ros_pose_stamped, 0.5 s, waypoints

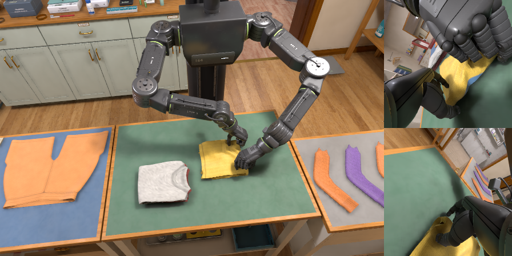R 462 56 822, 13 -15 -98, 5 99 -14, 28, tips 13 11 104, 13 67 105, 5 37 62, -8 34 55, -18 33 50. L 578 65 823, 25 -12 -96, -5 99 -14, 29, tips 12 -11 104, 13 -68 105, 5 -36 62, -8 -34 55, -18 -33 50. Base. Camera 1081 -155 1695, -64 3 -77, 9 100 -4
right_pose: {position: {x: 0.4616, y: 0.0561, z: 0.8224}, orientation: {x: 0.021, y: 0.995, z: -0.072, w: 0.068}}
right_gripper: {position: 0.0281}
right_thumb: {thumb_x: 0.0126, thumb_y: 0.0112, thumb_z: 0.1043}
right_index: {index_x: 0.0128, index_y: 0.0673, index_z: 0.1054}
right_middle: {middle_x: 0.0053, middle_y: 0.0365, middle_z: 0.0620}
right_ring: {ring_x: -0.0079, ring_y: 0.0335, ring_z: 0.0549}
right_little: {little_x: -0.0180, little_y: 0.0325, little_z: 0.0501}
left_pose: {position: {x: 0.5781, y: 0.0647, z: 0.8225}, orientation: {x: -0.031, y: 0.990, z: -0.064, w: 0.125}}
left_gripper: {position: 0.0286}
left_thumb: {thumb_x: 0.0124, thumb_y: -0.0110, thumb_z: 0.1043}
left_index: {index_x: 0.0127, index_y: -0.0681, index_z: 0.1048}
left_middle: {middle_x: 0.0052, middle_y: -0.0363, middle_z: 0.0622}
left_ring: {ring_x: -0.0082, ring_y: -0.0336, ring_z: 0.0555}
left_little: {little_x: -0.0179, little_y: -0.0329, little_z: 0.0499}
base: {forward: 0.0000, left: 0.0000, turn_left: 0.000}

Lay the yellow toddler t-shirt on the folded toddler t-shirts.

right_pose: {position: {x: 0.4620, y: 0.0555, z: 0.8114}, orientation: {x: 0.021, y: 0.995, z: -0.068, w: 0.068}}
right_gripper: {position: 0.0282}
right_thumb: {thumb_x: 0.0128, thumb_y: 0.0112, thumb_z: 0.1048}
right_middle: {middle_x: 0.0053, middle_y: 0.0365, middle_z: 0.0626}
right_little: {little_x: -0.0177, little_y: 0.0326, little_z: 0.0496}
left_pose: {position: {x: 0.5795, y: 0.0642, z: 0.8117}, orientation: {x: -0.032, y: 0.990, z: -0.063, w: 0.126}}
left_thumb: {thumb_x: 0.0124, thumb_y: -0.0106, thumb_z: 0.1041}
left_middle: {middle_x: 0.0053, middle_y: -0.0363, middle_z: 0.0623}
left_ring: {ring_x: -0.0085, ring_y: -0.0337, ring_z: 0.0549}
left_little: {little_x: -0.0176, little_y: -0.0328, little_z: 0.0497}
base: {forward: 0.0000, left: -0.0003, turn_left: 0.000}
